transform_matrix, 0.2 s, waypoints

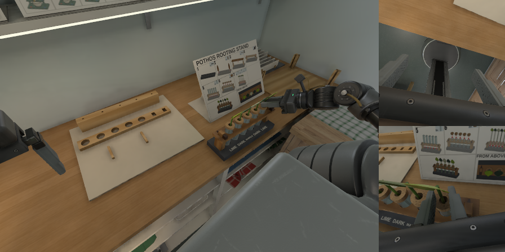R 365 -686 1030, 85 26 -47, 29 -96 0, 22. L 380 75 1243, 0 0 -100, 0 -100 0, 110. Base. Head -40 46. Camera 112 -52 1511, 53 -45 -72, -64 -77 0
right matrix: 0.445 0.294 0.846 0.365 0.137 -0.956 0.260 -0.686 0.885 0.001 -0.465 1.030; gripper: 0.022
left matrix: 1.000 0.000 -0.001 0.380 0.000 -1.000 0.000 0.075 -0.001 0.000 -1.000 1.243; gripper: 0.110
base: 0.000 0.000 0.000
head: -0.698 0.805

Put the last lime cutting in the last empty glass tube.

right matrix: 0.444 0.295 0.846 0.363 0.137 -0.956 0.260 -0.686 0.885 0.001 -0.465 1.031
